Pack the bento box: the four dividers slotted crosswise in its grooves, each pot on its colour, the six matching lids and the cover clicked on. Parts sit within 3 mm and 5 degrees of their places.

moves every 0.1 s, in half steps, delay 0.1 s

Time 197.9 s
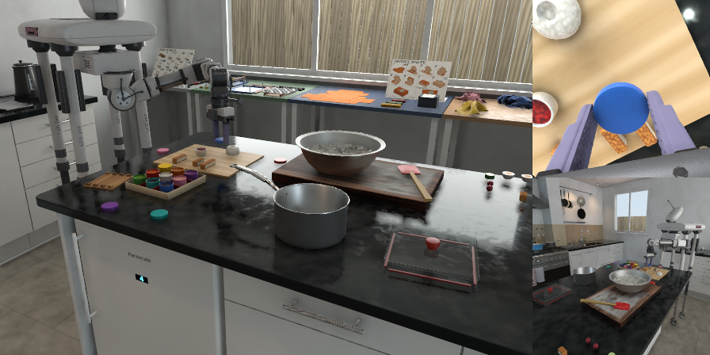C521 R457616648500600500568500426048e433562735

R459488414499514502500
R457492407499518502500
R456494403497518503500
R456496403497520503500
R456500403497520503500
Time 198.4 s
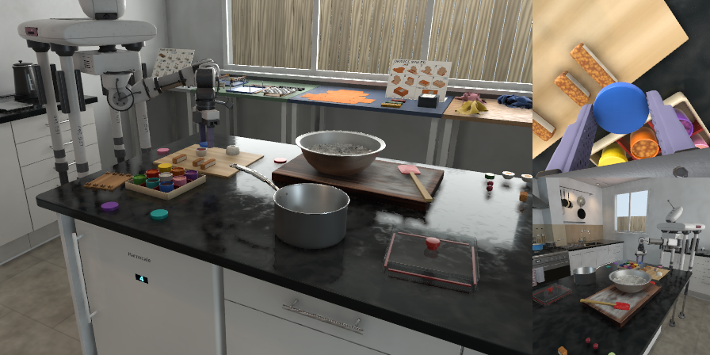C521 R446614625497600499557501418048e436561718

R456504403497520503500
R456506403497520503500e500518410
R456510405497520503500
R454514405497520503500
R456518405499518502500
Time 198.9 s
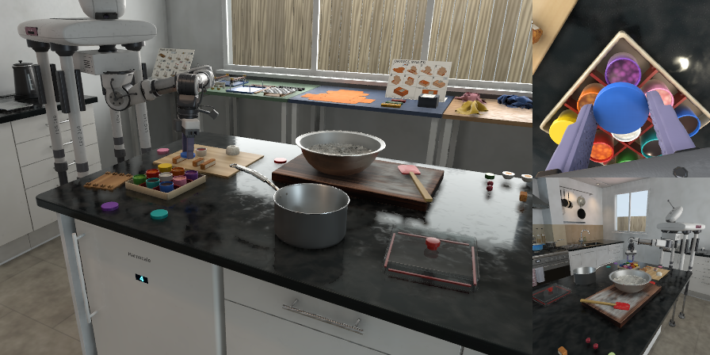C521 R434616599493600497540500408048e436564694

R457520407499518502500
R460522416499516502500
R468522430499512502500
R480526454498508501500
R489530476498506501500
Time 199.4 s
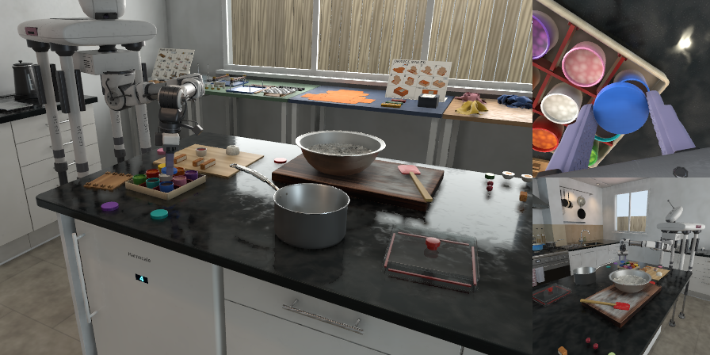C521 R424621577490600498527501404048e430568670

R496520493
hold
hold
R500500500
R500502500
R501514502
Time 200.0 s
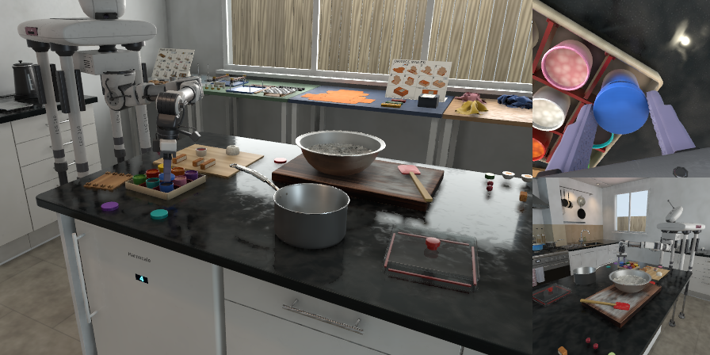C521 R423625575490599498525500403048e429571668

R501524502
R502524501
R500514500
R498506499
R495502497
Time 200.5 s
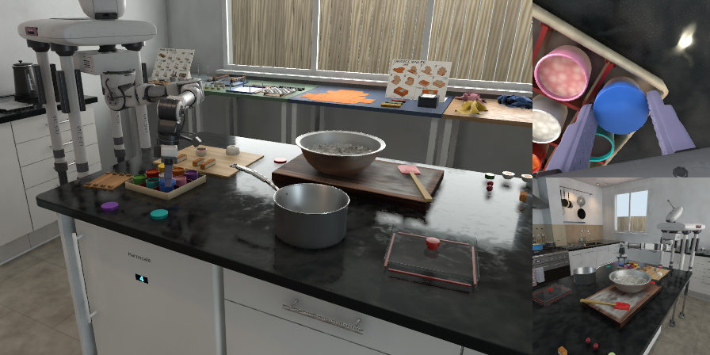C521 R423629576490599498525500403048e429573668

R493502498
R496502499
R496504499
R498506499
R498508499501500491500
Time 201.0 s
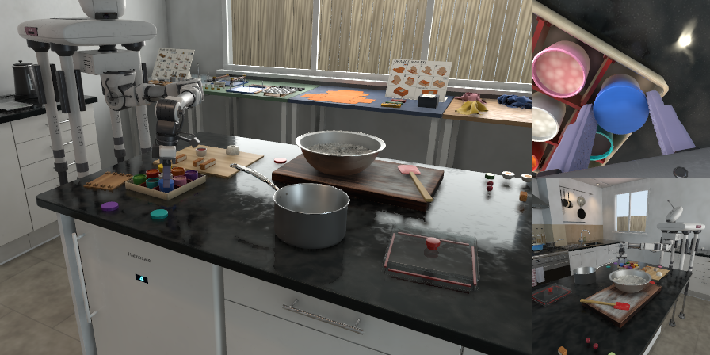C521 R422630576490599498525500403048e429573667

R500508500503500482500
R498512501504500486500
R499518498504500493500
R499526498
R500532500
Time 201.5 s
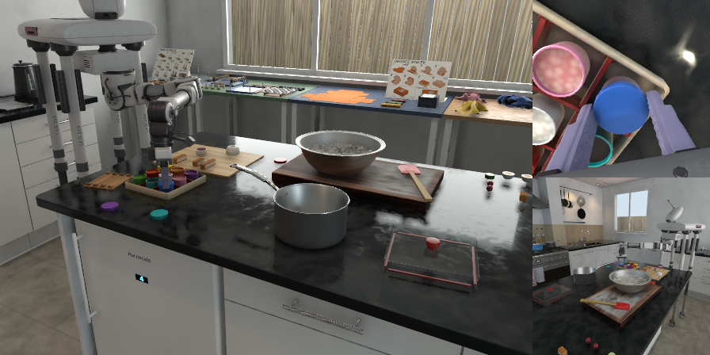C521 R422631575500600500525500403048e428571666

R500534500
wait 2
R499520498
R499510498
R499500498
R500492500
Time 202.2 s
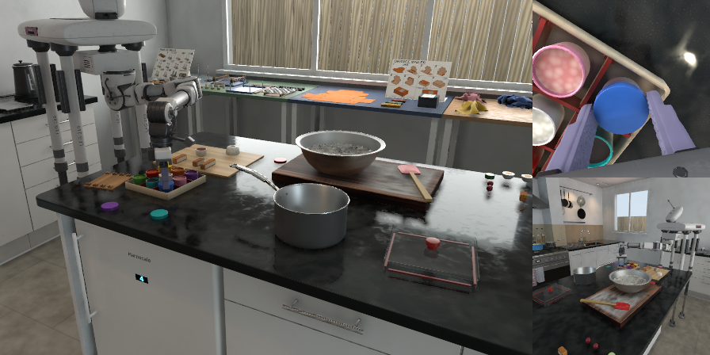C521 R422631575500600501525500403048e428571665

R500490500
hold
hold
hold
R502504499
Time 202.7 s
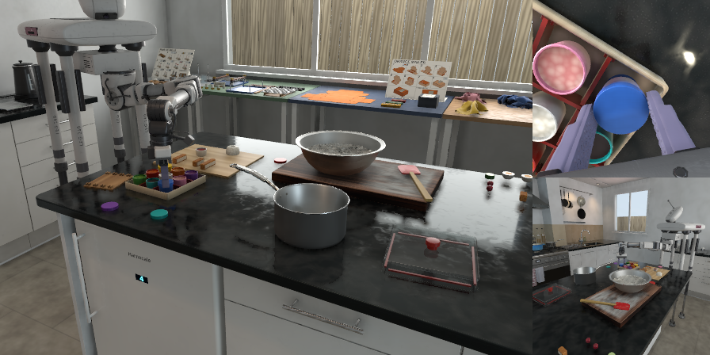C521 R422630575500600500525500403048e428570666

R504506499
R502506499
R500504500500500500518
hold
hold
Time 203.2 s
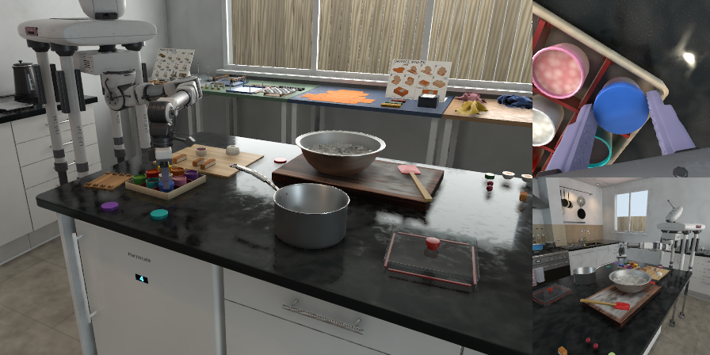C521 R422631575500600500525500403048e428571666

hold
hold
hold
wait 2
R501478502500504500500
R506456505500508500500
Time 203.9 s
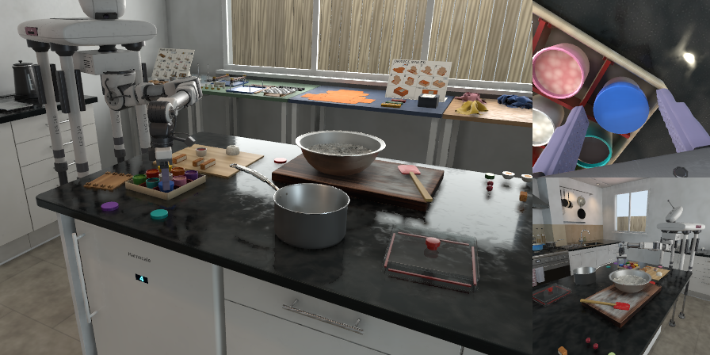C521 R422631575500600501525501403066e428571666

R520452517500514500500
R537464533500520500500
R559472551500526500500
R576476563500532500500
R581478567500536500500e524502566
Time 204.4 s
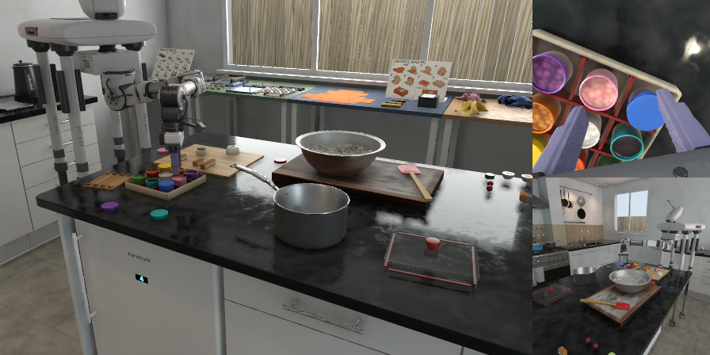C521 R432620584500600500507500400066e430566672

R579480568500536500500
R577484566500536500500
R574486563500538500500
R571490562500538500500
R571492560500538500500
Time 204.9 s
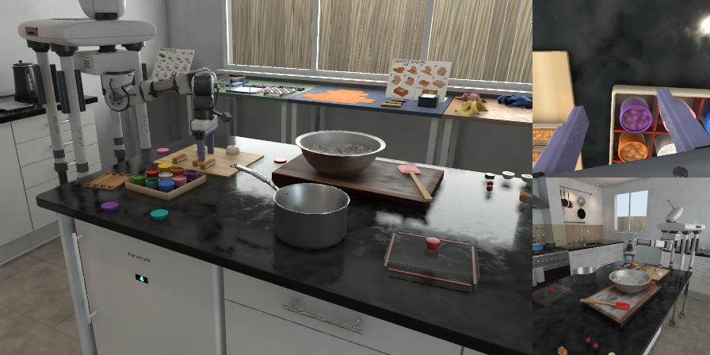C521 R453615602500600500472500404066e436566689

R571494560500538500500
R571494560499538498500
R569496561499538498500
R569498561502536499500
R570502558502538499500
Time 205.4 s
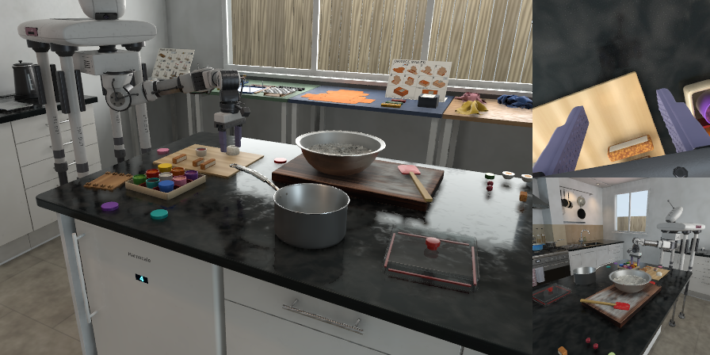C521 R472614618500600500440500420066e438567700

R570502558500538500500
R571504562500538500500
R574506563499538498500
R574510565499538498500
R577512566500536500500
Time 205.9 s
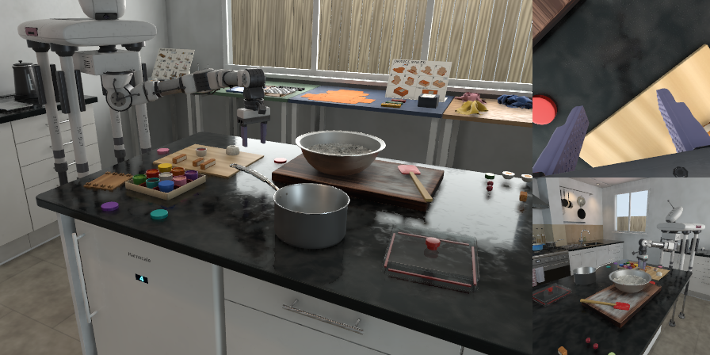C521 R492615634500600500416500445066e438569706

R579514568502536499500
R579516566502536499500
R570520558500532500500
R554526546499526498500
R531538526499520498500
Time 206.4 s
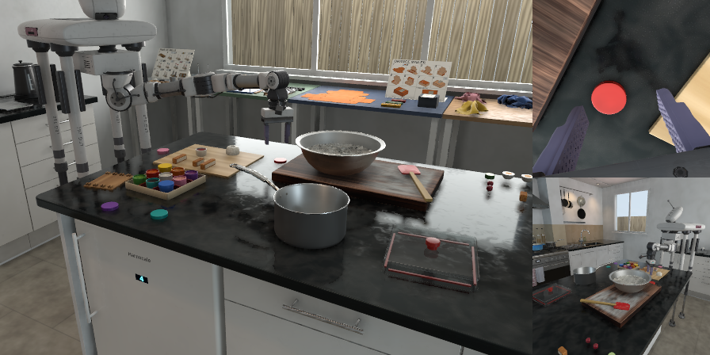C521 R512619652499600500404499474066e439572704

R514542510499514498500
R504528501
R500510500500502500500
hold
hold
R499516511
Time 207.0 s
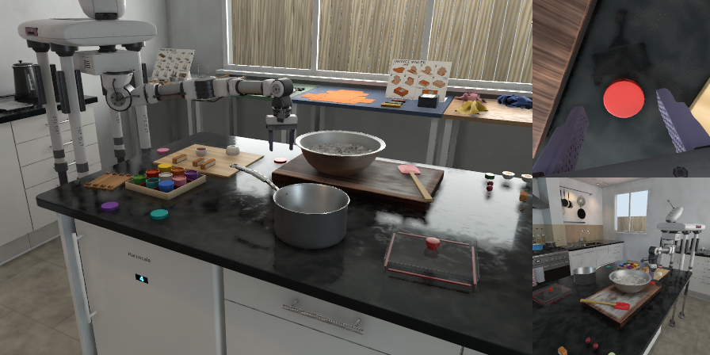C521 R515626654500600500402500482066e439576704

R498532520
R498544520
R499546511
R499542504
R501532502
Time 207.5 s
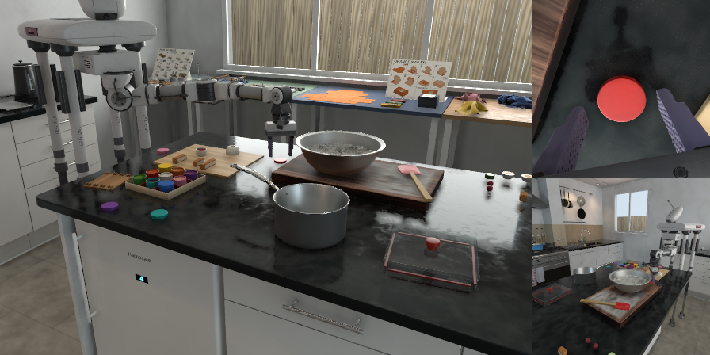C521 R514634657500600500402500482066e440580709

R501518502
R500506500
hold
R500500500500500500460
R500500500500500500460
R500500500500500500460
hold
